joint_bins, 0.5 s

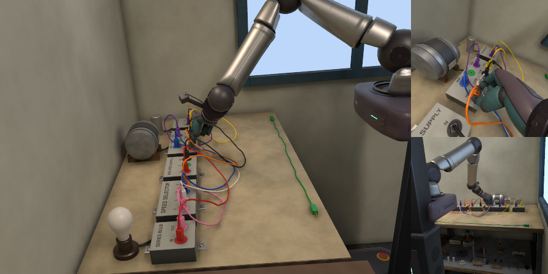R joints 30 64 34 89 75 -55 -20, 647 -166 63, 39 1 -92, 6 -100 2, 1, tips 17 35 124, 17 57 125, 7 45 62, -10 43 56, -22 42 51. Torso joints 717. Base. Camera 600 985 580, 0 -92 -40, -100 3 -8

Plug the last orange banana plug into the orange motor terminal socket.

129 125 130 126 133 128 121 1 128 128 128 128 128 128 128 128 128 128 128 128 128 128 128 128 128 128 128
